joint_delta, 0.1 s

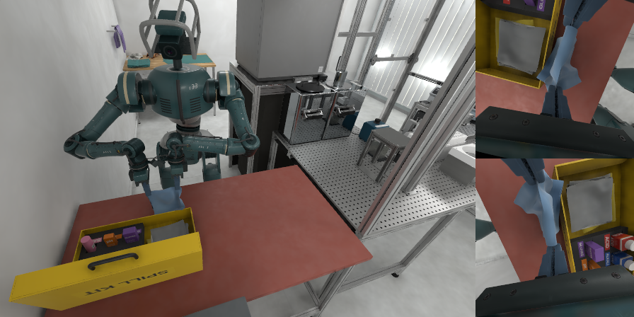R joints 45 43 -57 122 56 -98 -34, 390 -154 157, 14 7 -99, 98 14 15, 3. L joints 63 12 -81 107 56 -96 7, 372 -36 160, 16 -7 -98, -98 -14 -15, 2. Torso joints 482. Base. Camera 1095 85 843, -78 15 -60, 16 99 4

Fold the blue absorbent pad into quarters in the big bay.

R513482497445497515467503 L504499504451501523459503
